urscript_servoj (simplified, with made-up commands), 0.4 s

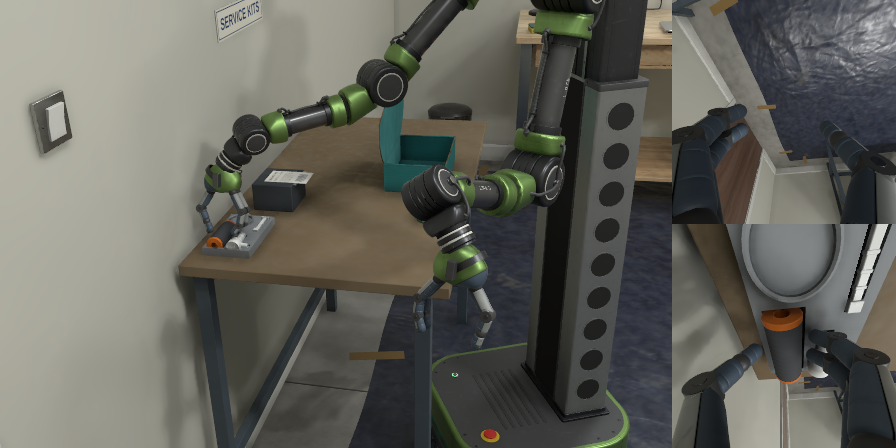R joints -10 39 45 -16 -43 -131, 766 -89 840, 12 26 -96, -90 43 0, 49, tips 0 -33 145, 12 35 146, -12 32 146. L joints 36 9 101 -40 -101 -88, 421 550 894, 18 13 -98, -70 71 -3, 79, tips 0 48 146, 12 -48 147, -12 -48 147. Torso joints 657. Base. Camera 788 1547 1596, -16 -89 -43, -98 20 -4
right: servoj([-0.1732, 0.6812, 0.7775, -0.2868, -0.7524, -2.2826])
right: rq_move(155)
right: set_thumb([0.000, -0.033, 0.145])
right: set_index([0.012, 0.035, 0.146])
right: set_middle([-0.012, 0.032, 0.146])
left: servoj([0.6204, 0.1489, 1.7705, -0.7056, -1.7672, -1.5304])
left: rq_move(94)
left: set_thumb([0.000, 0.048, 0.146])
left: set_index([0.012, -0.048, 0.147])
left: set_middle([-0.012, -0.048, 0.147])
set_torso([0.657])
set_base([0.000, 0.000, 0.0000])

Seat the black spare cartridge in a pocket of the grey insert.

right: servoj([-0.1740, 0.6554, 0.8945, -0.2642, -0.8393, -2.3152])
right: rq_move(150)
right: set_index([0.012, 0.038, 0.147])
left: servoj([0.6208, 0.1486, 1.7714, -0.7055, -1.7673, -1.5309])
left: set_thumb([0.000, 0.049, 0.146])
set_base([0.000, 0.000, 0.0001])
